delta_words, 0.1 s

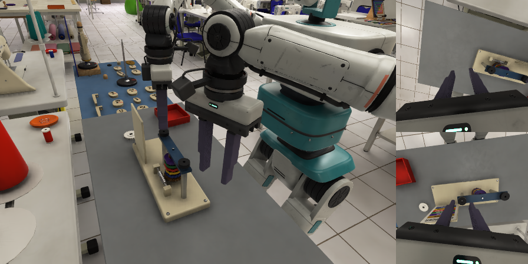R -87 349 604, 0 100 -1, 19 -1 -98, 45. L 47 328 374, 0 100 0, -76 0 66, 44. Base. Camera 532, 2 54 84, 100 -4 0

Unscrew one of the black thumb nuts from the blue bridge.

R down 2 cw 2 L right 0
